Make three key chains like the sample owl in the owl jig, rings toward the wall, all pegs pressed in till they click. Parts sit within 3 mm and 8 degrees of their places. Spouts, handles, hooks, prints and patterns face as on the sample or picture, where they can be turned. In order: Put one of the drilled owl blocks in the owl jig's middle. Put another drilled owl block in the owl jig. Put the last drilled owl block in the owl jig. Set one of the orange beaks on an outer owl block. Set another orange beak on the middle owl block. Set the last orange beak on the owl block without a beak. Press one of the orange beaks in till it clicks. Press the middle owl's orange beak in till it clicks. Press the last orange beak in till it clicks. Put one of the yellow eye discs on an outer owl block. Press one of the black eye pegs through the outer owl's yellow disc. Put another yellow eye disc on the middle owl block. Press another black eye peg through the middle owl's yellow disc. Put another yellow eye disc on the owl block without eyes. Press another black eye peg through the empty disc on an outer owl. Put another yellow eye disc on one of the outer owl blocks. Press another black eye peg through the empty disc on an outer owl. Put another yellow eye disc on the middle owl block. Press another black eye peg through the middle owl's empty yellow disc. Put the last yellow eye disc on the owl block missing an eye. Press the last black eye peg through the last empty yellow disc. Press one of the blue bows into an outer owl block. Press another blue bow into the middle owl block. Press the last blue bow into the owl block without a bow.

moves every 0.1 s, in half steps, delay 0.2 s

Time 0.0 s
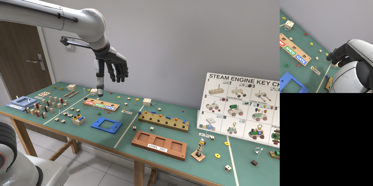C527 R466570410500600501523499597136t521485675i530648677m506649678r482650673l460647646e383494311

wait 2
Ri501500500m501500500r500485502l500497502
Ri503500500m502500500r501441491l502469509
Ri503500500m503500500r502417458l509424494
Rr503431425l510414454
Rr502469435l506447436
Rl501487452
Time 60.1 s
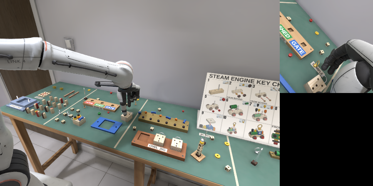C527 R483613429504600503513496599059t521526677i534606678m509606678r486557594l470555585e407520331

R499490498499544498500
R500490500499542498500
R500490500499540498500
R499490498499540498500
R498490497500540500500
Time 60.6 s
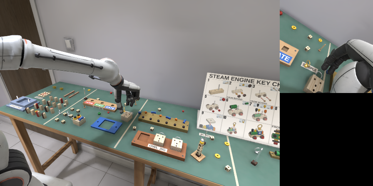C527 R482610429504600502553497585059t521526677i534606678m509606678r486557594l470555585e399519325

R499490496500542500500
R499492496499544498500
R499498496499548498500
R499506496499552498500
R500512497499558498500
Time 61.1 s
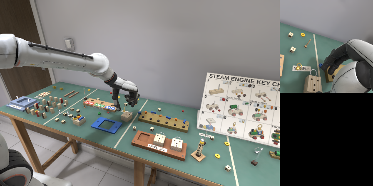C527 R482608428503600501582497557059t521526677i534606678m509606678r486557594l470555585e398519323

R502512499500562500500
R502512499498562501500
R500512497498562501500
R499514498498562501500
R499514498498562501500
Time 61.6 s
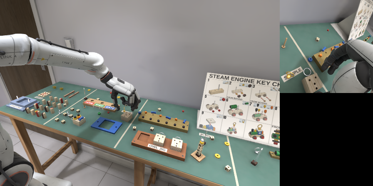C527 R482612428502600501600498499059t521526677i534606678m509606678r486557594l470555585e403520333

R499514498498558501500
R499512498498552501500
R500510497498538501500
R500510497498526501500
R500506497498514501500
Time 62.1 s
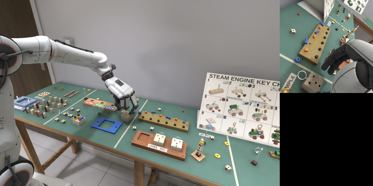C527 R481615427501600500588499452059t521526677i534606678m509606678r486557594l470555585e409523347

hold
R499498498500502500500
hold
hold
hold
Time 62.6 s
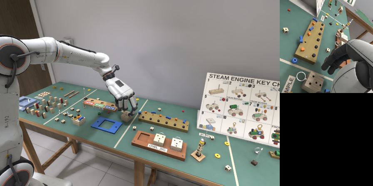C527 R481616427501600500584499446059t521526677i534606678m509606678r486557594l470555585e410523350

hold
hold
R500500497
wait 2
R505506504
R507516510500498500500
R507524510
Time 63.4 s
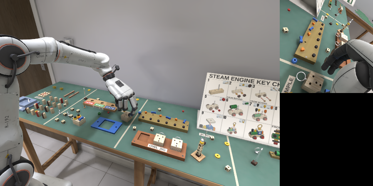C527 R482617427501600500584499446059t521526677i534606678m509606678r486557594l470555585e410523350

R505524506
R502522503
R501520502
R500514500
R499510498
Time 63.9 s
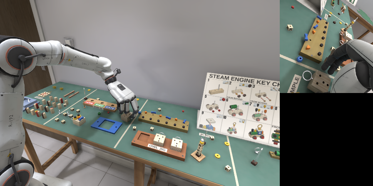C527 R483624429501600499585499447059t521526677i534606678m509606678r486557594l470555585e412525354

hold
hold
hold
Rt500506500i500495500m500494500
hold
Rt500506500i500495500m500494500
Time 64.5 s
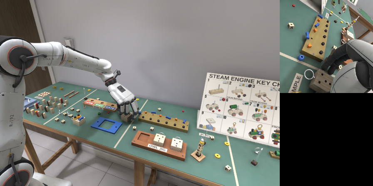C527 R483625430501600500585499447058t521526677i534606678m509606678r486557594l470555585e412525354

Rt500505500i500495500m500494500
Rt500505500i500495500m500494500
Rt500505500i500495500m500494500
Rt500502499i500499500m500498499
Rt501508498i499497499m500497498r500500498l500501498
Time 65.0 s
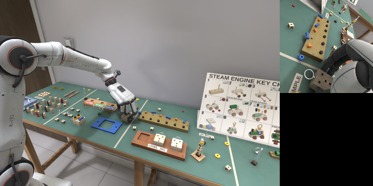C527 R483625429501600500585499447042t521533677i534597678m509597679r486557594l470555585e412525354

Rt501514496i499495498m500494497r500500496l501500496
Rt501517496i499493498m500492497r500500496l501501496
Rr500500496l501501496
Rt501515497r500500496l501501496
Rr500500496
Rr500501496l500501497
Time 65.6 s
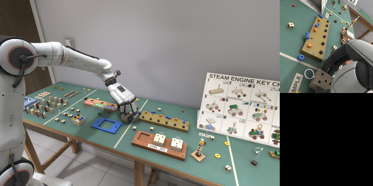C527 R483625429501600500585499447040t521535676i533597678m509597678r486557588l470557580e412525354

Rr500501496l500501497
R502492499
R502478499r499501497l500501497
R503462490499498498500
R509450479500494497500r499502498l500501498
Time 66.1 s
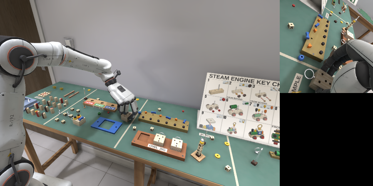C527 R483625430501600500585499447040t521535676i533597678m509597678r487558583l470558575e412525354

R523454456502492499500
R539472430502490499500
R547488412500490497500r500502498
R551494404500490497500
R551496404499490496500
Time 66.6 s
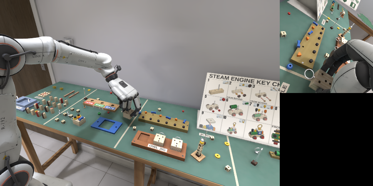C527 R488615421502600500588499452040t522535676i534597678m509597678r486559581l469559573e409522344

R551498404501490494500
R547502412501490494500
R541504424499492496500
R531510443500494497500
R518516467500496497500
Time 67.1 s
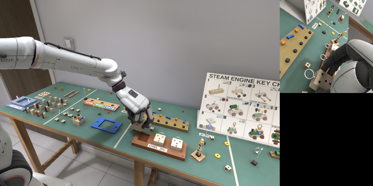C527 R502614396504600502592497461040t522535676i534597678m509597678r486561579l469559572e402519328

R507516483
hold
hold
R500498500499500498500
hold
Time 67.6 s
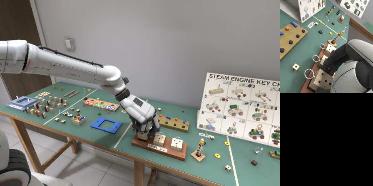C527 R507618387505600503593496464040t522535676i534597678m509597678r486561579l469559572e400519326

R500500500
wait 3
R498500501
hold
hold
R500498500
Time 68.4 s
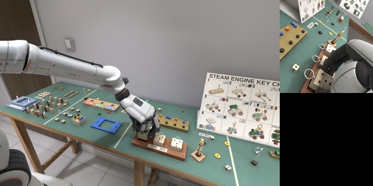C527 R507618388506600502593495464040t522535676i534597678m509597678r486561579l469559572e400519326

Rt500515497
R499502498500498497500
R497506500501498494500
R497508500
R499508498500500497500
R499506498
R497504500
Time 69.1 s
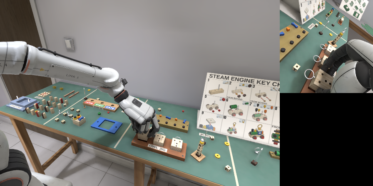C527 R507619388508600503593493465040t521535676i533597678m509597678r486561579l469559572e400519325

R496500498
R496500498500500503500
R499502498499500506500
R503504500497500510500
R503506500496500508500
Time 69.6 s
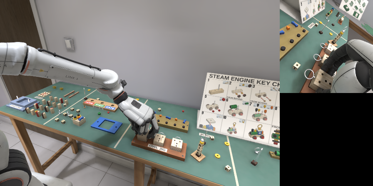C527 R506620387508600503593494465040t521535676i534597678m509597678r486561579l469559572e400519326

R503506500496500505500
R503506500
R503506500
hold
hold
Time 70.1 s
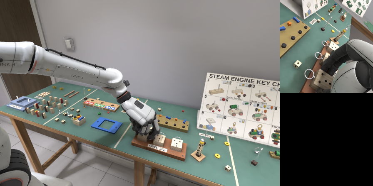C527 R507622388503600500594497465040t521535676i534597678m509597678r486561579l469559572e403519328

Rt500511498i500495499m500495499
Rt500504500i500498500m500498500
R500500500t500499500i500501500m500501500
Rt500499500i500502500m500501500
Rt500499500i500502500m500502500
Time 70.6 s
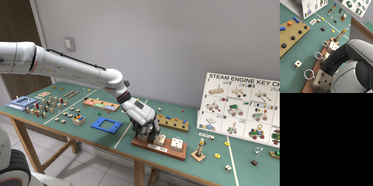C527 R507622388503600500594497465042t521534677i534597678m509597678r486561579l469559572e403519328

R499498498t500498500i500503500m500503500
R499490498m500504500
R500480500
R500468500500500503500m500502500r500498505l500498504
R500464500501500504500i500501500l500498505
R500474500501500504500r500496506l501497505
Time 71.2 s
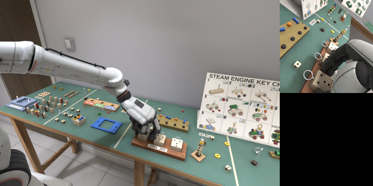C527 R507619388503600500594497465049t521531677i534601678m509601678r486561579l469559572e402519327

R502490499501500504500r500498507l501499506
R502498499r500499506
Rr500500506l500500504
Rr500500503
Rr500500503l501500502
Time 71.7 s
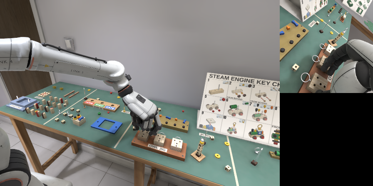C527 R507615388500600501594501465050t521531677i534602678m509602678r486557589l469556581e402519327

Rl501500502
Rt500495501i499507502m499494497
Rt500481502i496522503m498476481
Rt501468501i492536501m499463456
Rt501464498i492532498m500468444
Rt501472496i492523495m502486457
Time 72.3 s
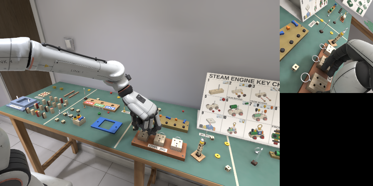C527 R507615388500600501594501465061t521519679i531618681m507584665r486557594l470556584e402519327

Rm501498474
Rm501500488
Rm500500494
hold
hold
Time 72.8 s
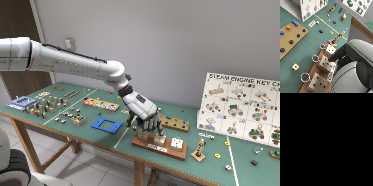C527 R507615388500600501594501465099t522485675i522648676m509562608r486557594l470556584e402519327

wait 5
Rt500503501i500499500
R498496501500498500500t499512502i499494502
R498492501500496500500t499517501i499490501
R501486502500496500500i500490500
R502486503500494500500t500510500i500490500
R507490510500494500500t500511500i500489500
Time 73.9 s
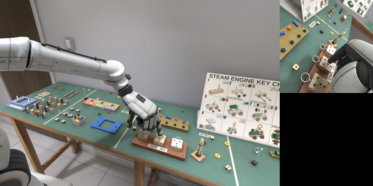C527 R507614388500600501594500467079t521499677i521638679m509562606r486557594l470556584e401519327

R511492515500492500500t500514500i500488500
R512496521500490500500t500512500i500490500
R514496522500490500500t500509499i500489500
R517496527500488500500t500509494i500489495
R520498528502488499500t500510487i500489490
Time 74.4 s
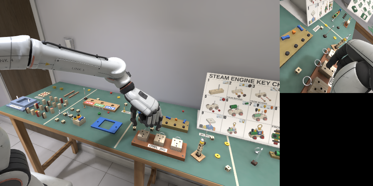C527 R510612392499600500597501474053t521516677i521621678m509562606r486557594l470556584e403519328

R521500529502486499500t501508485i501489482
R522498534502484499500t500503492i502489484
R523498535500484500500t502505490i502490489
R524498537502484499500t502510493i502490496
R524498537502484499500t502512494i501494499
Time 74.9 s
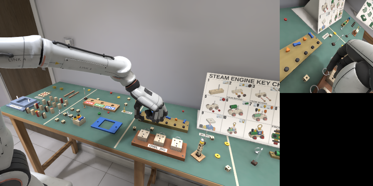C527 R515611400500600500599500487031t522529662i523600658m509562606r486557594l470556584e408520333

R523498535502484499500i501495500
R525498534502484499500i500495500
R525500534502484499500t500502500
R524500537502484499500i500497500
R523500535502484499500t500502500
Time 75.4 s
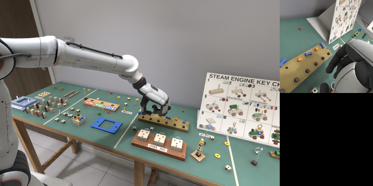C527 R522611410500600500600500502013t524542654i525590657m509561606r486557594l470556584e415522338

R523500532502484499500t500499500
R523502532502484499500t501502499i501496498m500500498r500500498l500500499
R521504532502486499500t501500500i500499500m500501500r499500500l500500501
R518504529502486499500t500504499i500496499m500501498r500500499l500500499
R516506526503488500500t500501501i500501501m500500501r500500501l500500501
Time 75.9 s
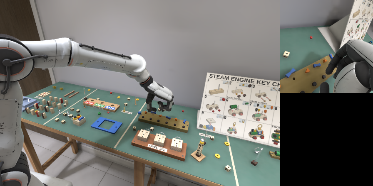C527 R529612420500600499599500517010t525543654i525587656m509561605r486557593l470556584e421524344

R514510519503490500500i500501500m500500501
R509512513502490499500l501500501
R505514511502492499500
R503514508502494499500
R502512503502494499500
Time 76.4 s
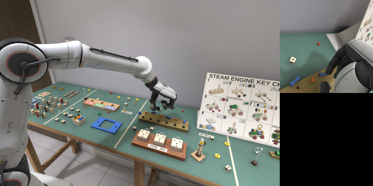C527 R533615425500600500596500528009t525545655i525588656m509562605r486557594l470556585e426526347

R501510502
R501508502
R500512500500498500500
R499514498
R499514498
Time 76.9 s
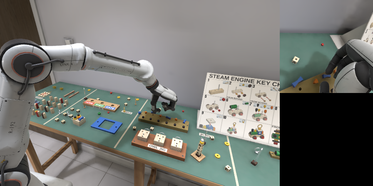C527 R534619427500600500595500531009t525545655i525588656m509562605r486557594l470556585e427527348

R499512498
R499508498
R499504498
hold
hold
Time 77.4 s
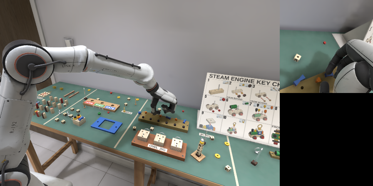C527 R534622427500600500595500532009t525545655i525588656m509562605r486557594l470556585e428527348

R497498500
hold
hold
R498504504
R495510511
R494516512
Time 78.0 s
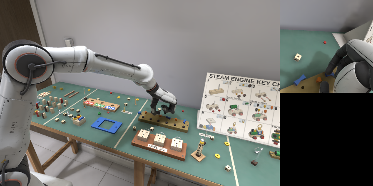C527 R534623427500600500595500532009t525545655i525588656m509562605r486557594l470556585e428527349

R494516509
R496516505
R497514502502498499500
R497510500
R499506498
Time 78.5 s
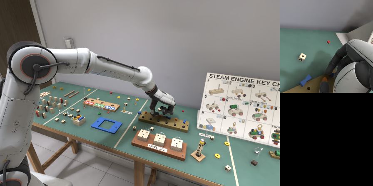C527 R533627430500600500595500532009t525545655i525588656m509562605r486557594l470556585e429528350

hold
hold
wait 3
R496496498
hold
hold
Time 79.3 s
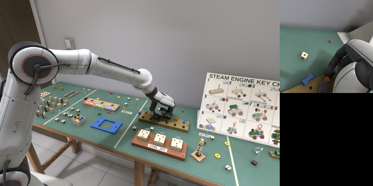C527 R533629430500600501595500532009t525545655i525588656m509562605r486557594l470556585e429528351

R499498498
hold
Rt500504499i500498500
Rt500506499i500495500
hold
Rt500503500i501495500
Ri501495500
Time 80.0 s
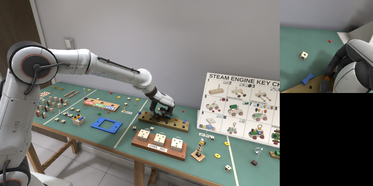C527 R533629430500600501595500532002t525550654i525585657m509562605r486557594l470556585e429528350

Rt500502500i501495500
Rt500499500i500499500
Rt500502499i500498498m500500498r500500498l500500498
Rt501505497i501495496m500499495r500500496l500500496
R499498498t501506497i501494497r500500496l501500496
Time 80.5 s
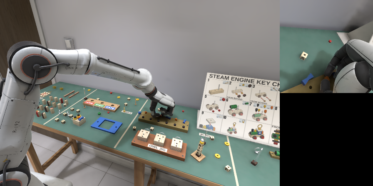C527 R533628430500600501595499532001t525550655i526582657m509562605r486557594l470556585e429528350

Rt501507497i501494497m500500495r500500496l501501496
Rm500500495r500500496l501501496
Ri501494498r500500496
Rm500500496r500501496l500501497
Rm500500496r500501496l500501497
